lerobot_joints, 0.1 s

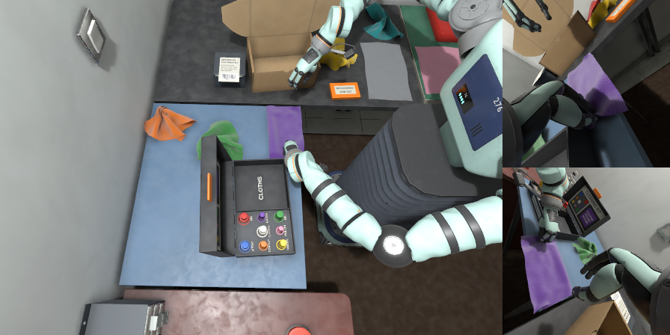R joints 49 77 -50 122 77 -55 43, 469 -215 162, 7 5 -100, 82 57 9, 26, tips 13 20 104, 17 59 105, 3 58 105. L joints 62 29 -69 75 100 -48 -22, 496 -21 14, 1 -7 -100, -17 98 -7, 0, tips 12 -30 105, 17 -41 105, 2 -38 105. Torso joints 266. Base. Camera 647 379 870, -2 -39 -92, -100 1 2
{"right_j1.pos": 49.4, "right_j2.pos": 76.7, "right_j3.pos": -49.9, "right_j4.pos": 122.0, "right_j5.pos": 76.7, "right_j6.pos": -55.0, "right_j7.pos": 42.9, "right_grip.pos": 32, "right_thumb_x.pos": 12.5, "right_thumb_y.pos": 19.9, "right_thumb_z.pos": 104.3, "right_index_x.pos": 17.5, "right_index_y.pos": 58.7, "right_index_z.pos": 105.4, "right_middle_x.pos": 3.2, "right_middle_y.pos": 58.5, "right_middle_z.pos": 105.5, "left_j1.pos": 62.3, "left_j2.pos": 29.2, "left_j3.pos": -69.2, "left_j4.pos": 75.5, "left_j5.pos": 99.6, "left_j6.pos": -48.3, "left_j7.pos": -22.1, "left_grip.pos": 0, "left_thumb_x.pos": 12.1, "left_thumb_y.pos": -29.8, "left_thumb_z.pos": 104.8, "left_index_x.pos": 17.0, "left_index_y.pos": -41.1, "left_index_z.pos": 105.0, "left_middle_x.pos": 2.3, "left_middle_y.pos": -37.7, "left_middle_z.pos": 105.3, "t1.pos": 265.9, "forward.pos": 0.0, "left.pos": 0.0, "turn_left.pos": 0.0}

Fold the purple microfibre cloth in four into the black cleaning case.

{"right_j1.pos": 49.4, "right_j2.pos": 76.8, "right_j3.pos": -49.9, "right_j4.pos": 122.0, "right_j5.pos": 76.8, "right_j6.pos": -55.0, "right_j7.pos": 42.9, "right_grip.pos": 33, "right_thumb_x.pos": 12.5, "right_thumb_y.pos": 20.0, "right_thumb_z.pos": 104.3, "right_index_x.pos": 17.4, "right_index_y.pos": 59.2, "right_index_z.pos": 105.5, "right_middle_x.pos": 3.2, "right_middle_y.pos": 58.6, "right_middle_z.pos": 105.5, "left_j1.pos": 62.8, "left_j2.pos": 29.3, "left_j3.pos": -69.8, "left_j4.pos": 75.4, "left_j5.pos": 100.0, "left_j6.pos": -47.9, "left_j7.pos": -22.0, "left_grip.pos": 0, "left_thumb_x.pos": 15.6, "left_thumb_y.pos": -56.4, "left_thumb_z.pos": 92.9, "left_index_x.pos": 16.1, "left_index_y.pos": -25.8, "left_index_z.pos": 97.6, "left_middle_x.pos": 4.7, "left_middle_y.pos": -29.9, "left_middle_z.pos": 100.6, "t1.pos": 265.5, "forward.pos": -0.3, "left.pos": 0.0, "turn_left.pos": 0.0}
